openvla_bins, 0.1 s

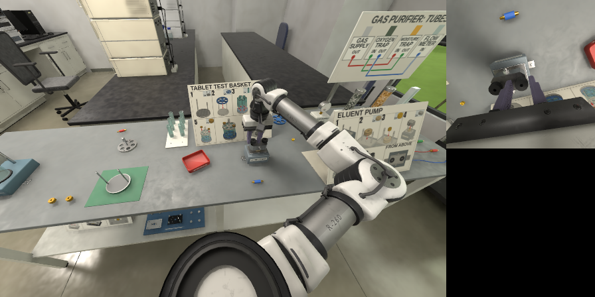R 134 -36 651, 0 70 72, -99 8 -8, 33. Base. Camera 559, 0 -70 -72

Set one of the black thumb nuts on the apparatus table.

128 128 128 128 156 157 77 128 128 128
